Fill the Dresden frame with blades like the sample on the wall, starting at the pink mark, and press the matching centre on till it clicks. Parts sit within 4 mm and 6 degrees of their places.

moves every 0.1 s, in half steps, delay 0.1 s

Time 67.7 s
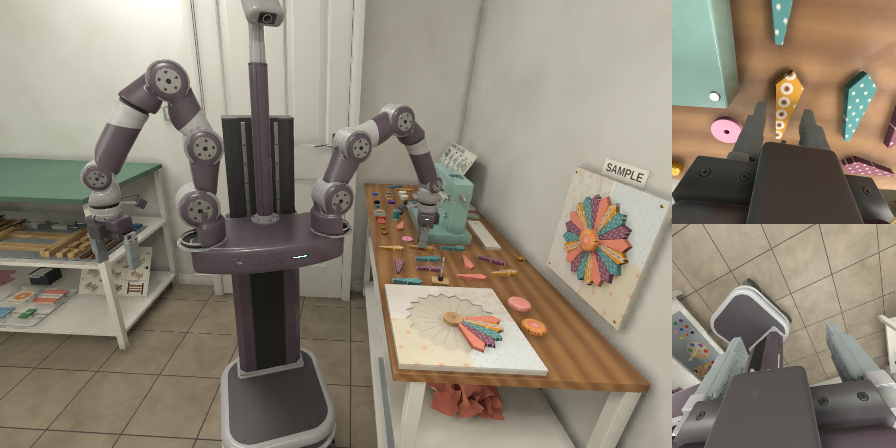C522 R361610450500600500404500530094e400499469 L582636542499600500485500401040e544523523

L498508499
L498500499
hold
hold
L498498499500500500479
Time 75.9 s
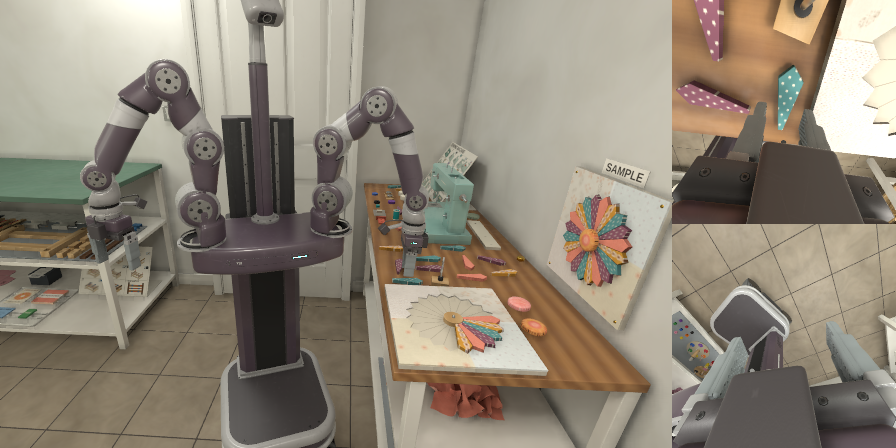C522 R361610450500600500404500530094e400499469 L556629483500600500492500400040e526510492

hold
hold
L500500497
hold
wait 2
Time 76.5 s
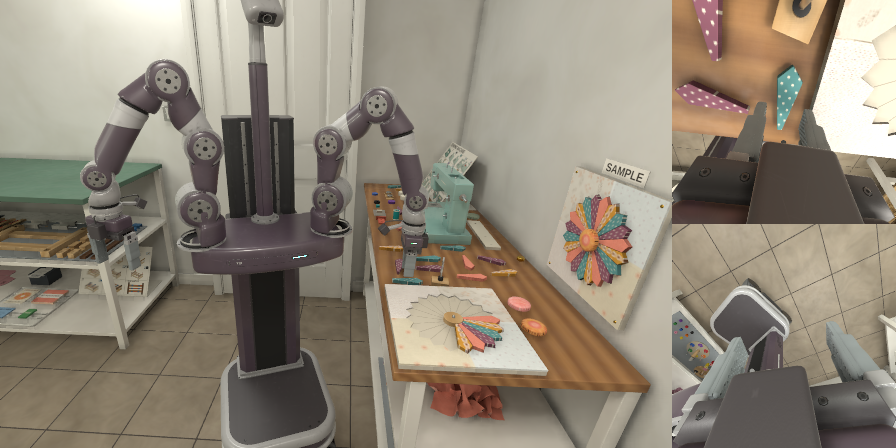C522 R361610450500600500404500530094e400499469 L556629482500600500492500400040e526510492

L500520500
L500540500501500498500
L501536498
L501522498
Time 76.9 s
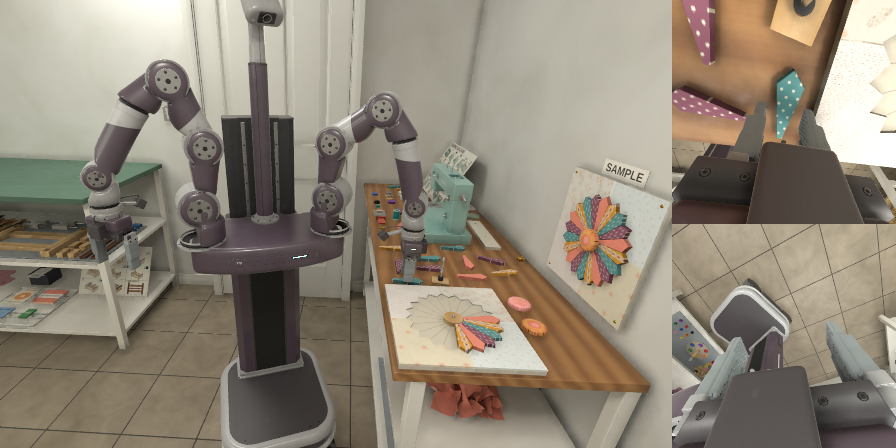C522 R361610450500600500404500530094e400499469 L557636482500600500492500400040e531514490

L500508500
hold
hold
L500500500500500500479
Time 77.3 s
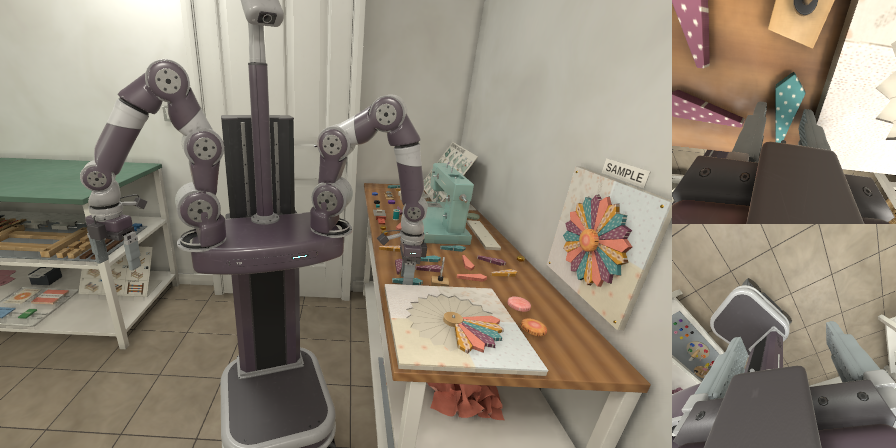C522 R361610450500600500404500530094e400499469 L557637482501600500492500400040e532515490

hold
hold
hold
L500492500
